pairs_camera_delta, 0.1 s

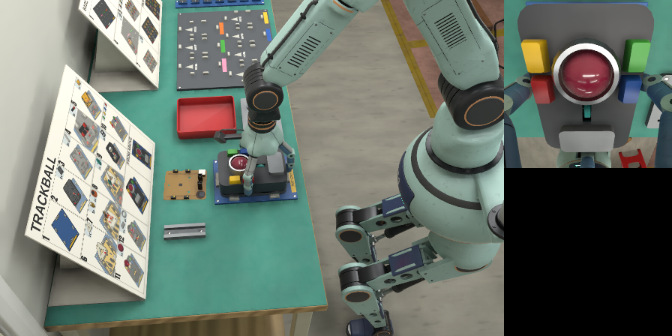R 21 1 1200, 0 63 78, 42 -70 57, 114, tips 0 -68 147, 56 32 147, -54 30 147. Base. Camera 972, 1 -63 -78

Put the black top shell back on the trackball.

position x=+0 y=+3 z=+4 rotation rx=+0.0 ry=-0.1 rz=+0.1 grip=-15 thumb thumb_x=+0 thumb_y=+19 thumb_z=+1 index index_x=-23 index_y=-18 index_z=-1 middle middle_x=+23 middle_y=-14 middle_z=-1 | base forward=+0 left=+0 turn_left=+0.0
